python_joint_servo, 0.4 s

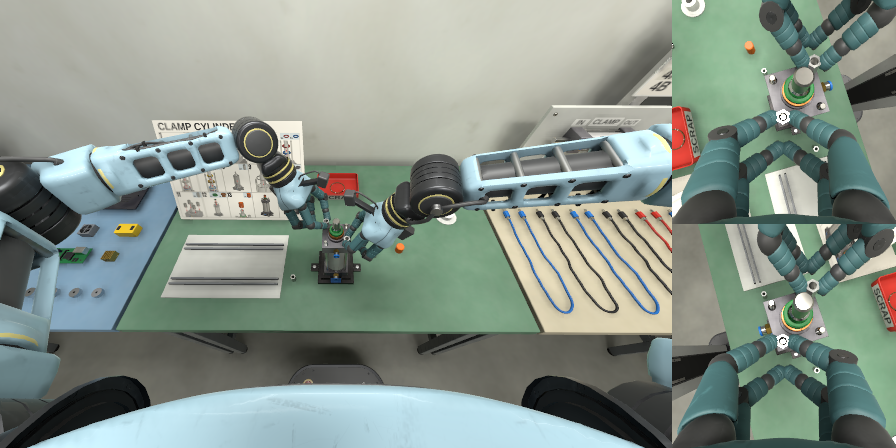R joints 114 45 -120 129 -88 43 -83, 385 -42 192, 13 43 -89, 96 -28 0, 7, tips 19 -13 130, 19 11 130, -19 6 128, -19 -5 127. L joints 88 40 -93 102 107 -68 41, 441 42 190, -13 -43 -89, -96 28 0, 7, tips 19 11 130, 19 -13 130, -19 -6 127, -19 5 128. Torso joints 780. Base. Head 0 54. Camera 127 0 620, 58 0 -81, 0 -100 0
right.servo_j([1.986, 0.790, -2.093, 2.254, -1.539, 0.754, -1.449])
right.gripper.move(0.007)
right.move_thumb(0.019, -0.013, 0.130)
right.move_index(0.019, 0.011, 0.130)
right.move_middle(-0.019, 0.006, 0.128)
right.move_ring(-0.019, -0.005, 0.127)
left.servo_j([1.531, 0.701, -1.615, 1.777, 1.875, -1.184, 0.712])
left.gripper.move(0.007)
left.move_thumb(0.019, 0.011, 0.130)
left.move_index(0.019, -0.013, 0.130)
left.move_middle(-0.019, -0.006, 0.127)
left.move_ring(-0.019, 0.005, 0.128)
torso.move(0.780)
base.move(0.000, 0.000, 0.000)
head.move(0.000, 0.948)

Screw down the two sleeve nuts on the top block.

right.servo_j([1.995, 0.516, -2.020, 2.387, -1.992, 1.108, 0.016])
right.gripper.move(0.000)
right.move_thumb(0.019, 0.002, 0.124)
right.move_index(0.019, -0.012, 0.118)
right.move_middle(-0.019, -0.010, 0.119)
right.move_ring(-0.019, 0.011, 0.118)
left.servo_j([1.509, 0.320, -1.572, 1.250, 1.973, -1.644, -0.230])
left.gripper.move(0.000)
left.move_thumb(0.019, -0.003, 0.124)
left.move_index(0.019, 0.011, 0.117)
left.move_middle(-0.019, 0.011, 0.119)
left.move_ring(-0.019, -0.010, 0.119)
